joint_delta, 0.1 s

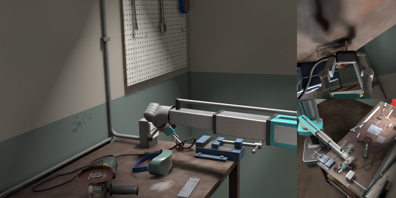R joints -37 192 189 -38 -104 -49, 768 397 45, 16 -62 -77, 97 -7 25, 40. Torso joints 495. Camera -863 996 618, 94 -27 -21, -28 -96 -4

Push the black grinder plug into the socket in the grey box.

R499501501511508501498
